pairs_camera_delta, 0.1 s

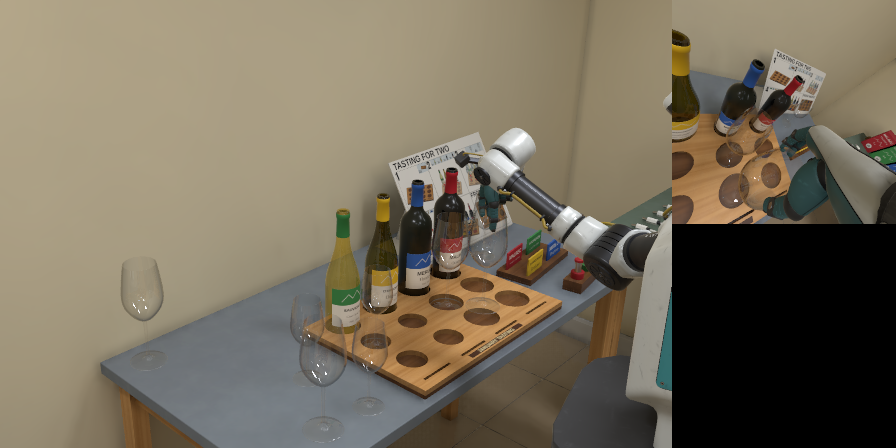R 346 -14 1863, 0 92 39, -1 -39 92, 67, tips 15 5 125, 24 87 125, 7 88 125, -10 42 56, -22 42 51. Base. Camera 989, 0 -92 -39

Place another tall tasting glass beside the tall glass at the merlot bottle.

position x=+1 y=+16 z=+8 rotation rx=-0.1 ry=+0.0 rz=+0.0 grip=-15 thumb thumb_x=+1 thumb_y=+29 thumb_z=-3 index index_x=-1 index_y=-16 index_z=-1 middle middle_x=+0 middle_y=-14 middle_z=-2 ring ring_x=+0 ring_y=+0 ring_z=+1 little little_x=+1 little_y=+0 little_z=+0 | base forward=+0 left=+0 turn_left=+0.0
